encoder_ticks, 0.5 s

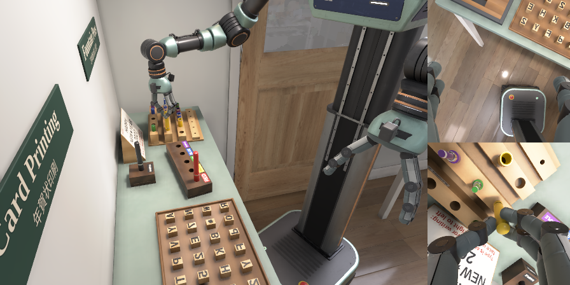R joints 7 37 79 40 -91 -123, 430 -465 121, -5 7 -100, -45 89 8, 2, tips 0 -10 144, 12 10 145, -12 10 146. L joints -11 15 136 13 -103 101, 401 266 268, 37 0 -93, 0 -100 0, 126, tips 0 75 145, 12 -74 147, -12 -74 147. Torso joints 914. Base. Camera 850 393 625, -50 -66 -56, -80 60 0
2123,2464,2947,2502,1015,645,2,0,-10,144,12,10,145,-12,10,146,1924,2214,3601,2192,881,3194,126,0,75,145,12,-74,147,-12,-74,147,914,0,0,2048

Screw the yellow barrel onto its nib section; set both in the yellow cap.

2054,2497,3005,2545,1095,1415,0,0,7,136,12,-4,140,-12,-5,139,1927,2209,3599,2189,878,3190,126,0,75,145,12,-74,147,-12,-74,147,914,0,0,2048
